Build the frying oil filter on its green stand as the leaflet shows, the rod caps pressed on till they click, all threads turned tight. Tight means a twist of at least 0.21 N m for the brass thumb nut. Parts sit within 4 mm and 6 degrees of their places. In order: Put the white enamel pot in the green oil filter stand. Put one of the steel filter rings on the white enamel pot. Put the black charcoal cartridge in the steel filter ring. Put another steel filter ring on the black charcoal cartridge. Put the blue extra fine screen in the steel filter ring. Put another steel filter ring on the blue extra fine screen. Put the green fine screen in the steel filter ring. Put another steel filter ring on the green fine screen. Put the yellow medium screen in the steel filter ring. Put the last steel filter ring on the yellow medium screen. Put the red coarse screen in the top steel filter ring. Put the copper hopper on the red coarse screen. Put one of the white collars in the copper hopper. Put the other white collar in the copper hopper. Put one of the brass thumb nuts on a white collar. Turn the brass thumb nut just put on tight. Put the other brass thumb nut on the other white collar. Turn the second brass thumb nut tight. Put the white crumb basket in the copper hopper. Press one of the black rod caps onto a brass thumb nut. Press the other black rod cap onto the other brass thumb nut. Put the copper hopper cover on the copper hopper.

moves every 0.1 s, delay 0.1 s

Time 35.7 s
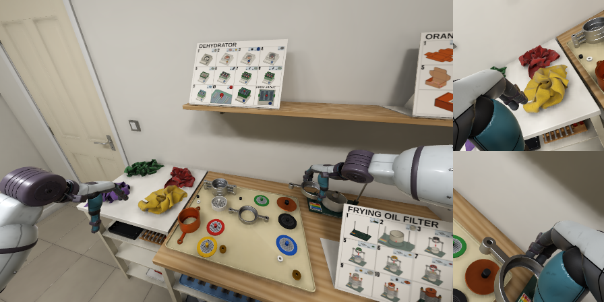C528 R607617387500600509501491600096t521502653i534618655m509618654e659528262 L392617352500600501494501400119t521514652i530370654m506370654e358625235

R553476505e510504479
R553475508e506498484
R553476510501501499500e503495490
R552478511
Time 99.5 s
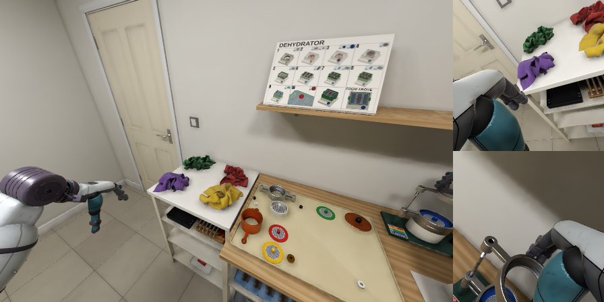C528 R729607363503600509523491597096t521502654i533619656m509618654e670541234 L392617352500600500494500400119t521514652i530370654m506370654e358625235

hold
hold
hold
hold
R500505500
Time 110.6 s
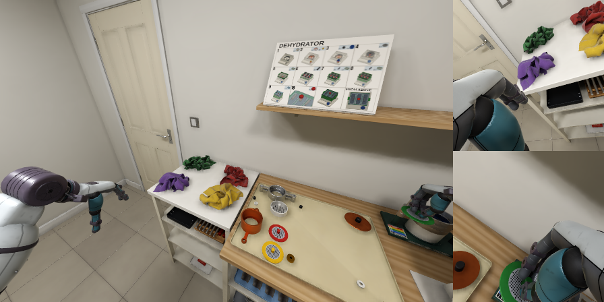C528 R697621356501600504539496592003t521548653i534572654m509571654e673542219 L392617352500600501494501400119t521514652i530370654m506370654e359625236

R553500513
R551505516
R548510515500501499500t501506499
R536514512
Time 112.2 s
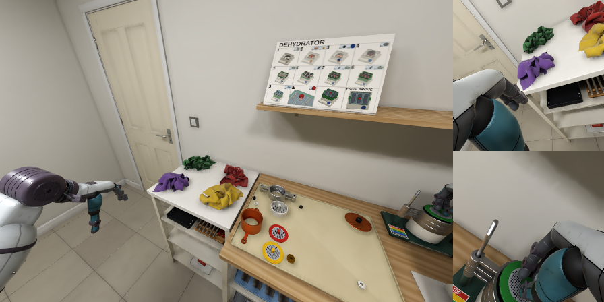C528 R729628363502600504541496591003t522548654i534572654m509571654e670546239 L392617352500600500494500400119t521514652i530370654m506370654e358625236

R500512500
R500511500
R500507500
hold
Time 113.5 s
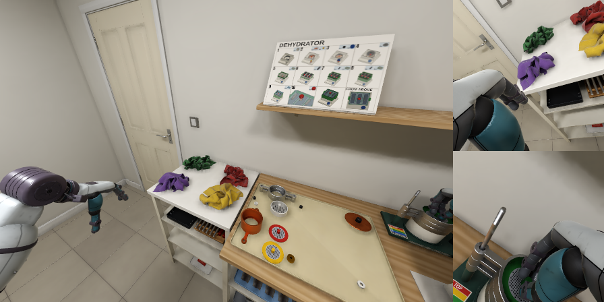C528 R729632363503600503541496591005t522548653i534574655m509572654e670547240 L392617352500600500494500400119t521514652i530370654m506370654e359625236

Rt500493500i500505500m500506500
Rt500486500i500510500m500510500
Rt500484500
Rt500486500i499503500m500503500
Ri499499500m500499500
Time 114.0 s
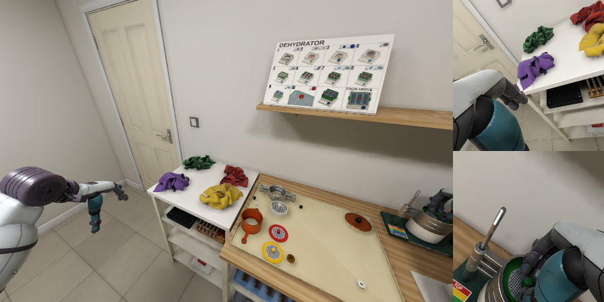C528 R729632363503600503541496591025t522537653i534583655m509581654e669547240 L392617352500600500494500400119t521514652i530370654m506370654e358625235

Rt499495500i500497500
Rt499498500
Rt499499500
Rt500501500
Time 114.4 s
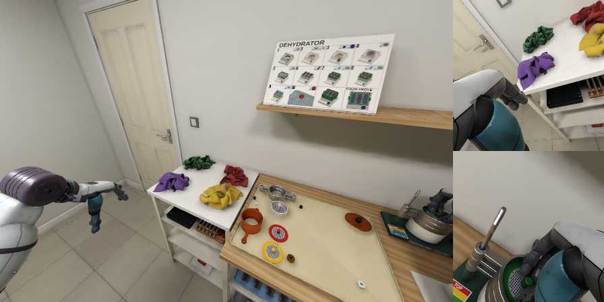C528 R729632363503600503541496591030t521530653i534581655m509581654e670547240 L392617352500600500494500400119t521514652i530370654m506370654e359625236

Rt500502501
Rt500503501
Rt500504500
Rt500504500
Rt500504500
hold
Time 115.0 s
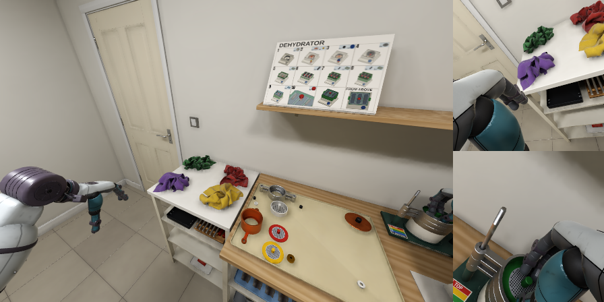C528 R729632363503600503541496591026t521534653i534581655m509581654e670547240 L392617352500600500494500400119t521514652i530370654m506370654e359625236

Rt500503500
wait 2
R500490500
R497479498t500500499i500501500m500501500
R484474488501501500500t500495500i500504500m500505500
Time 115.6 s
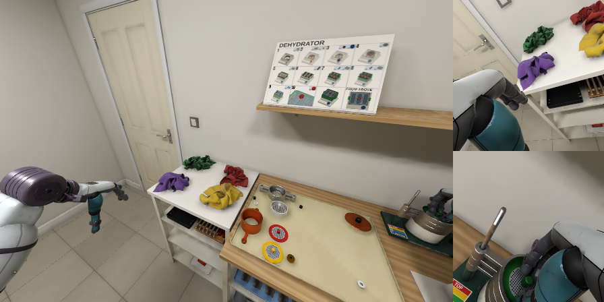C528 R729631362503600503541497591024t521537654i534581655m509581654e670547239 L392617352500600500494500400119t521514652i530370654m506370654e358625235

R469481475t500491500i500508500m500508500
R457491467500502500500t500488500i500510500m500510500e508492448
R453497467500503501500t500488500i500511500m500510500e505496449
R449503477500503501500t500488500i500511500m500510500e503501461
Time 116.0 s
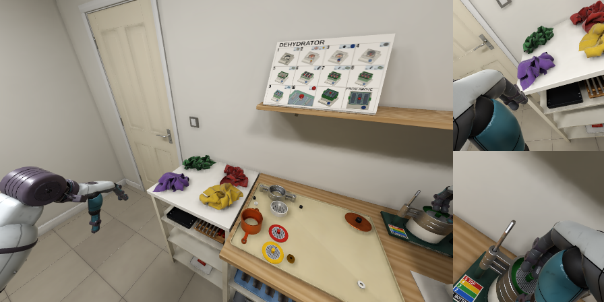C528 R719623355503600504543495590040t521528653i534588655m509589654e672543224 L392617352500600501494501400119t521514652i530370654m506370654e359625235

R446505489500502501500t500489500i500511500m500511500e501502474
R443507503t500489500i500510500m500511500e500500492
R443505513500501501500t500489500i500510500m500511500
R444507519499502501500t500489500i500511500m500511500
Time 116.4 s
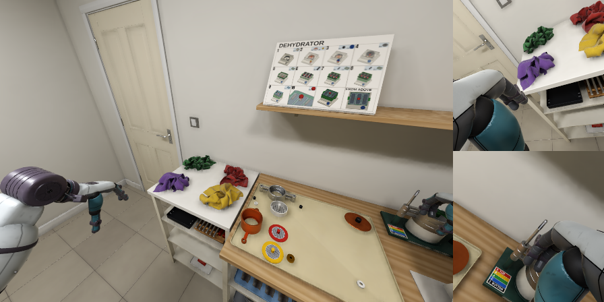C528 R695625350503600505546494589071t521512653i534604655m509604654e673543214 L392617352500600501494501400119t521514652i530370654m506370654e358625236

R446506523500503500500t500489500i500511500m500511500
R448505526500503500500t500489500i500511500m500511500e497492533
R449505528500503500500t500489500i499509500m500510500
R449505530500503500500t500490500i499509500m500510500
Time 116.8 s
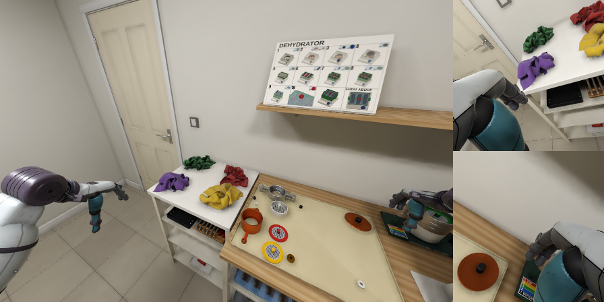C528 R676627357503600504549494587097t521500653i534617655m509617655e673542222 L392617352500600500494500400119t521514652i530370654m506370654e358625236

R449504531500503500500
R451505531500503500500e490494545
R452505532500503500500e487493547
R452505533500503500500e485495548
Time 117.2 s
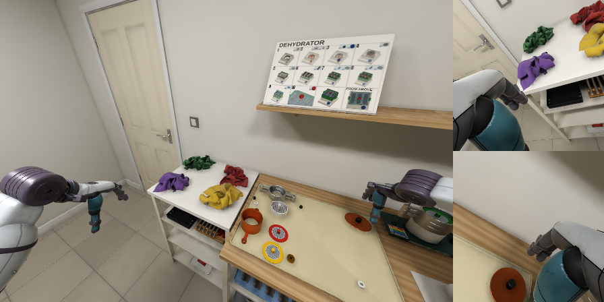C528 R656628369504600504553494584116t521490653i533626655m509626655e669539238 L392617352500600500494500400119t521514652i530370654m506370654e358625235

R452503535501503500500e483497548
R453507534e481499548
R453505534501502500500e478500548
R453503534501502500500e475500548
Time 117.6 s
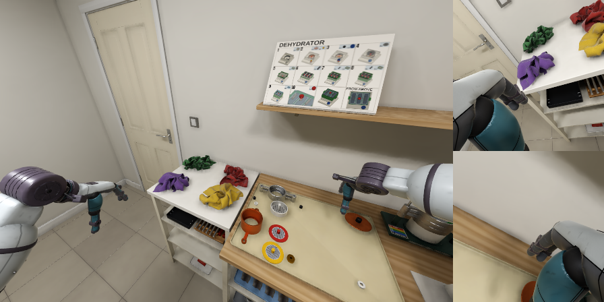C528 R637631382504600505557494582116t521490653i533626655m509626655e662538258 L392617351500600500494500400119t521514652i530370654m506370654e358625235

R453505534500503500500e473502548
R453505534500503500500e471504547
R453506534500503500500e468505546
R453504535501504499500e466505545
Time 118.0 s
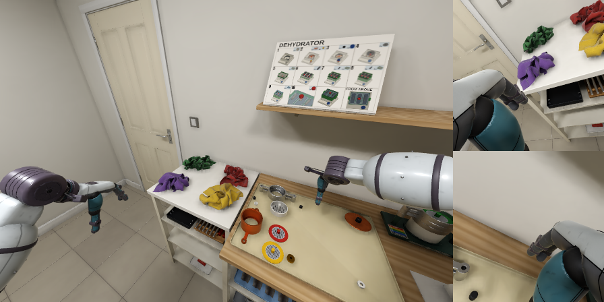C528 R615633398503600504560494580116t521490653i533626655m509626655e648539281 L392617352500600500494500400119t521514652i530370654m506370654e358625235

R453505535501504499500e463506544
R453509533501504500500e461509542
R454505535e460507539
R455507533501501500500e459509536
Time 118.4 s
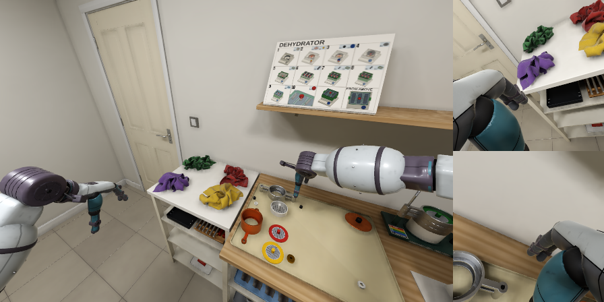C528 R599635410504600505564494576116t521490653i533626655m509626655e637541294 L392617352500600500494500400119t521514652i530370654m506370654e358625235

R457512530e460513533
R466509525e467511525
R476510518e475509518
R488507509e487506509
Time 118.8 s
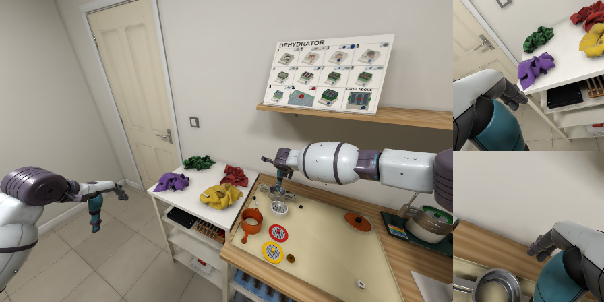C528 R582638422504600505565494576116t521490653i533626655m509626655e621545308 L392617352500600500494500400119t521514652i530370654m506370654e359625236

Re496503503
hold
hold
hold
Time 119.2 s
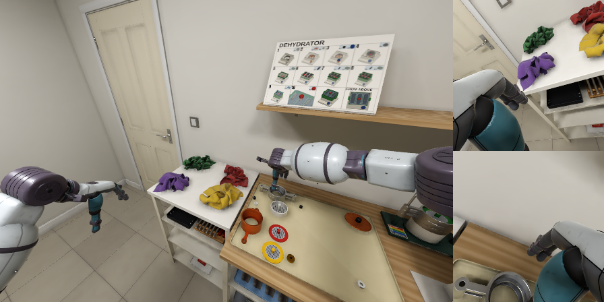C528 R579640425504600506565493576116t521490653i533626655m509626655e618547310 L392617352500600500494500400119t521514652i530370654m506370654e358625236

R500510500
R500521500
R500532499
R501531501e494515504
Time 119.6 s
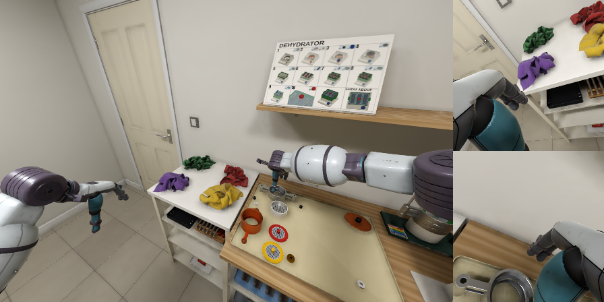C528 R579644425504600505565493576116t521490653i533626655m509626655e617550310 L392618352500600500494500400119t521514652i530370654m506370654e359625236

R500526500
R500518500
R499513499500499500500
R500513499
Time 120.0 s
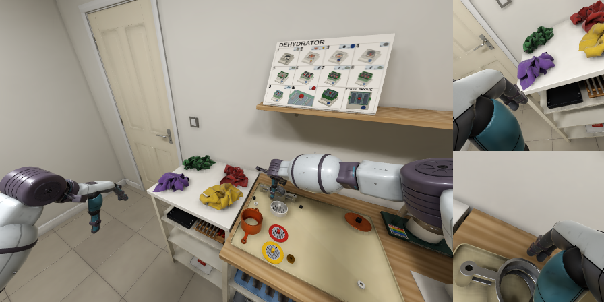C528 R579654424504600506565493576116t521490653i533626655m509626655e615555311 L392617352500600500494500400119t521514652i530370654m506370654e358625235

hold
hold
R500500501
R500501500
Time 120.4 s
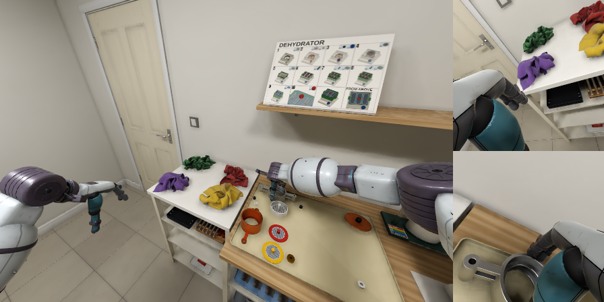C528 R579657424504600505564493576116t521490653i533626655m509626655e615557311 L392617352500600500494500400119t521514652i530370654m506370654e358625235

hold
hold
Rt500503501m500499500
Rt500507501i500497500m500495500
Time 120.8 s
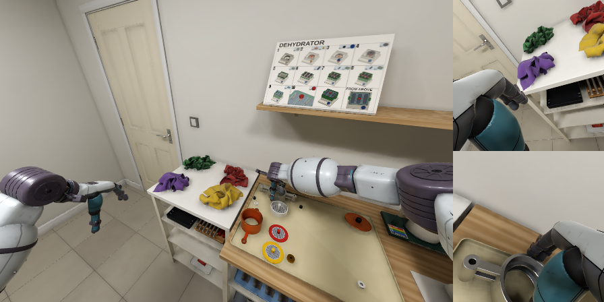C528 R579657425504600505564493576116t521490653i533626655m509626655e615557311 L392617352500600500494500400119t521514652i530370654m506370654e358625235

Rt500506500
Ri500497500m500495500
Rt500503500i501502500m500495500
Rt500505500m500495500
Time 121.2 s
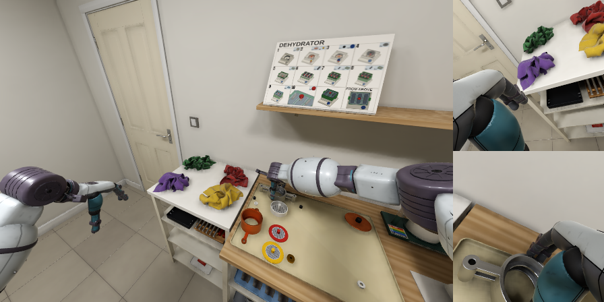C528 R579657425504600505564493576104t521497653i533623655m509620655e615557311 L392617352500600500494500400119t521514652i530370654m506370654e358625235

Rm500501500
Rt500499500i500501500m499500500
Rt500508501i499496501m500494500
Rt501519501i499490502m500488500
Rt501527500i499487502m500486499
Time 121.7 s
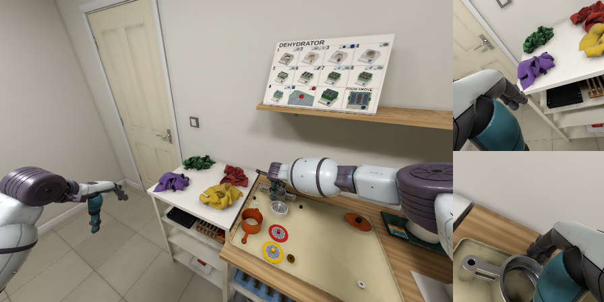C528 R579657425504600505564493576102t521500654i534625655m509619654e615557311 L392617352500600500494500400119t521514652i530370654m506370654e358625235

Rm500486499
Rt501526500i500490501m500484499
hold
hold
R505490497
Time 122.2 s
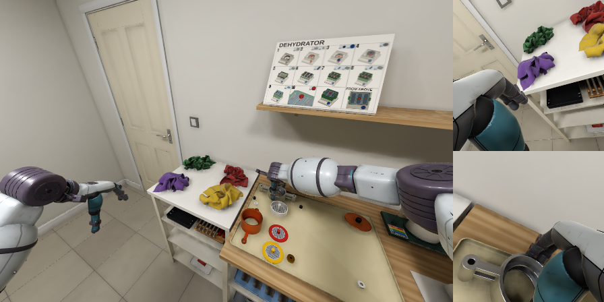C528 R579657425504600505564493576096t522502654i534619656m509618654e615557311 L392617352500600500494500400119t521514652i530370654m506370654e358625235

R511479493
R525469485e526477484
R535469477500500500500e535474476
R544470472e540475469
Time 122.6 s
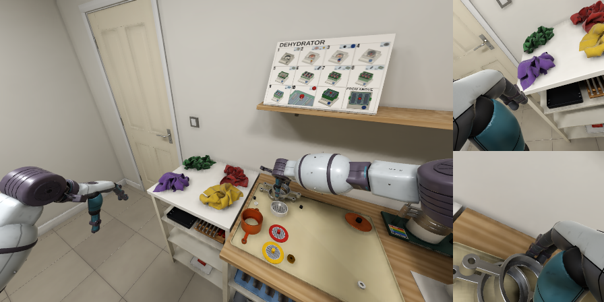C528 R586649420505600506564493576096t522502654i534619656m509618654e621552308 L392617352500600501494501400119t521514652i530370654m506370654e359625235

R546472470e541479466
R547471471500501500500e539480463
R546474470e537482462
R546474471e535483461
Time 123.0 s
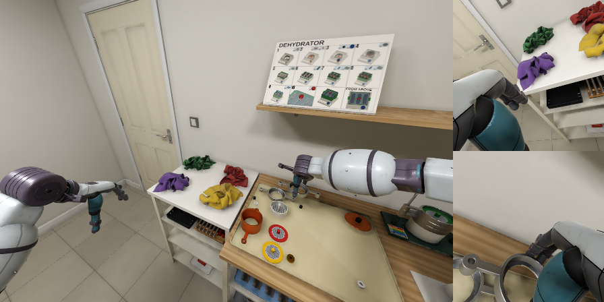C528 R604638409505600506565492576096t522502654i534619656m509618654e637543295 L392617352500600501494501400119t521514652i530370654m506370654e358625235

R547473470500501500500e533485459
R548474470e531487458
R548473470e528487457
R547475470499501500500e526490457
